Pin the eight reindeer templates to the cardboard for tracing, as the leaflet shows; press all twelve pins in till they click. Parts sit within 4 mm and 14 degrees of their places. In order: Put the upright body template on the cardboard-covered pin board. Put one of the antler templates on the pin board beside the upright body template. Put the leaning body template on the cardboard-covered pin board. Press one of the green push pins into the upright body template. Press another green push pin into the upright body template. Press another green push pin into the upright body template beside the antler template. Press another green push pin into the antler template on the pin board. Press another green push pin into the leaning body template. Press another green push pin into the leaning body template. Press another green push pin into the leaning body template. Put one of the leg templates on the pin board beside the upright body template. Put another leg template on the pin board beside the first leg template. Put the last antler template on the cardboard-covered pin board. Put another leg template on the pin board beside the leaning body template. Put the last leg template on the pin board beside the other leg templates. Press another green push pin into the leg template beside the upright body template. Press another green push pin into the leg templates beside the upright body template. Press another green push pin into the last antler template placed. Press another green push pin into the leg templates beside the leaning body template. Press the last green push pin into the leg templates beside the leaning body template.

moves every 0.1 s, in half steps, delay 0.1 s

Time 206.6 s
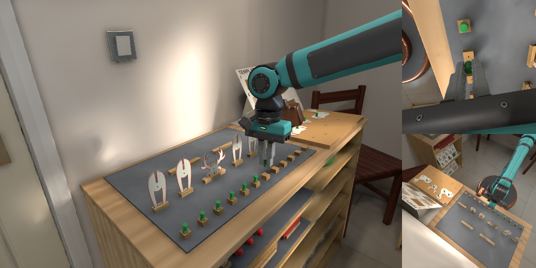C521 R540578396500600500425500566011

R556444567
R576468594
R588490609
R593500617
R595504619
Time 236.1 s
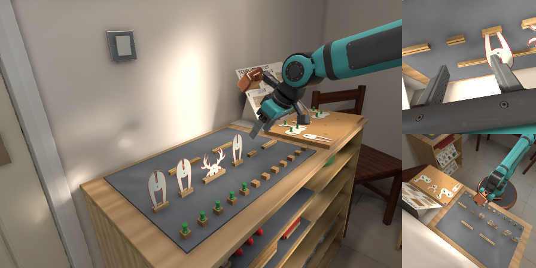C521 R535566418461581544426501433063

R425520486511498513500
R456526505
R478518507
hold
hold
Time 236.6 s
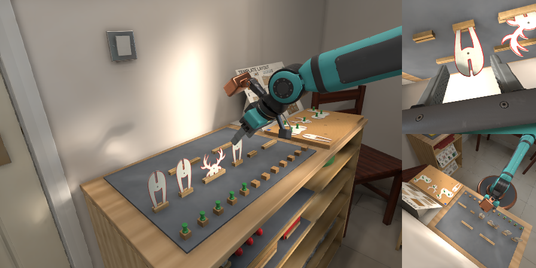C521 R525569416456577547427500432063

hold
R494510504500502500500
R489520513
R483530517
R481530519
R487520513
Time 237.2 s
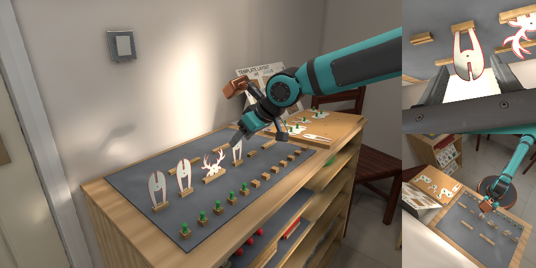C521 R523572418457577547426500433063

hold
hold
hold
R502498498500500500481
hold
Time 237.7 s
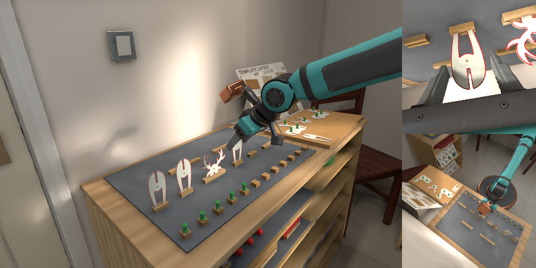C521 R522575420457577547426500433056

hold
hold
R502494500
R502476500500500500495
R504456500500502500500
R512440505498514498500
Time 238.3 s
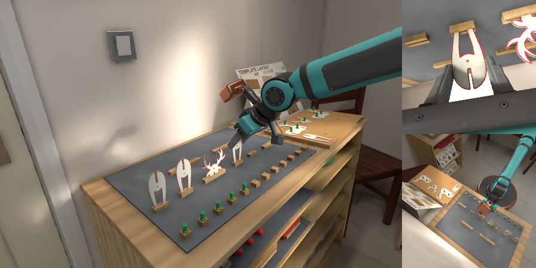C521 R522572420457577547426500433048

R529440514496528496500
R552456529490552495500
R573476542486574493500
R589490553483590491500
R595498557481598491500
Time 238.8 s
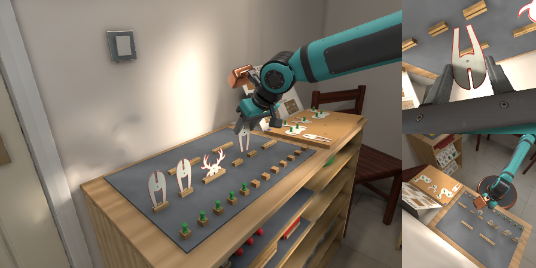C521 R532564426477582553407498463048

R600498558480600493500
R602500558478600495500
R602500558478600499500
R602500558478600503500
R601500556480602505500
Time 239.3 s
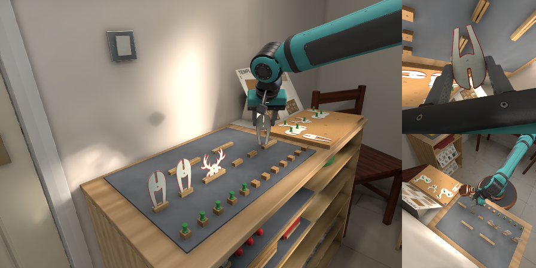C521 R551565438512590543405498531048

R599500556480602509500
R599500556483600511500
R600502558483600515500
R602502558485600517500
R602502558487600519500
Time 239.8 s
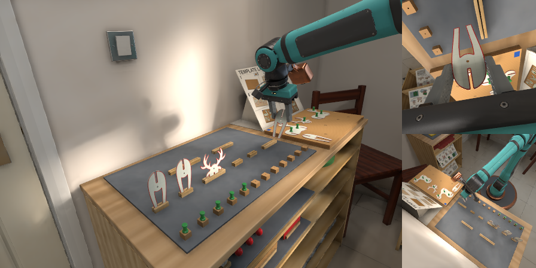C521 R571565450524596517447499585048

R599502556491600519500
R599500556495600520500
R599500556497600520500
R600500558501600522500
R599502556503598522500
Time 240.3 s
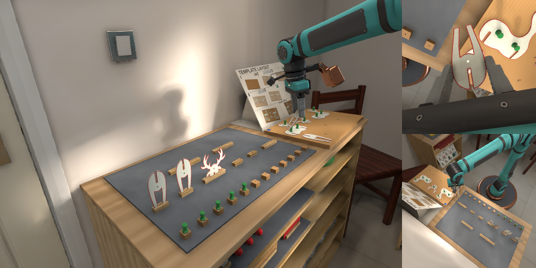C521 R591566461514599498515500599048

R597502556507598520500
R593514549509590518500
R584528539511580513500
R569544518508554508500
R550552493504530504500
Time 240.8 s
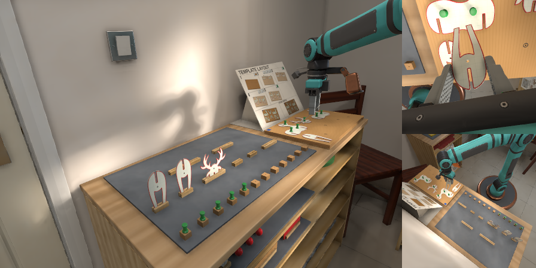C521 R609570471500600499569500572048

R539552474
R534548462
R534546460
R532550462
R524554471
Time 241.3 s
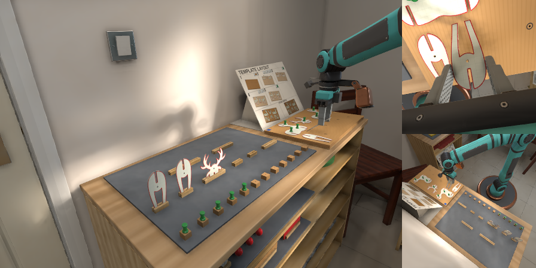C521 R617580465499600500572500569049

R519554479
R511540487
hold
hold
hold
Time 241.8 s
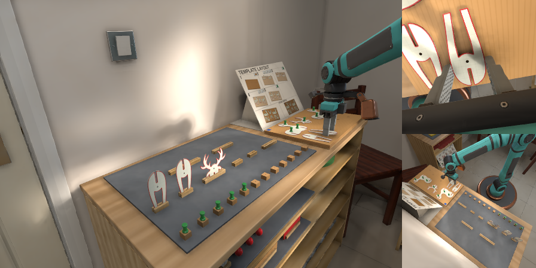C521 R619588463500600500572500569048

hold
hold
hold
R498498496
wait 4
R500500498
R500504498
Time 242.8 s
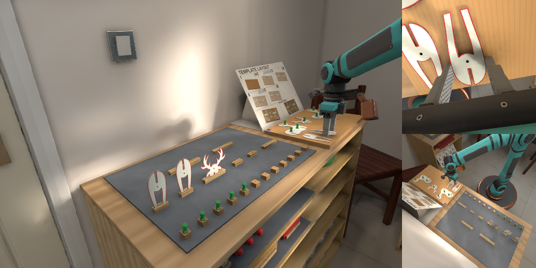C521 R619588463500600500572500569048

hold
hold
hold
hold
R500498498500500500510
R500498498500500500506
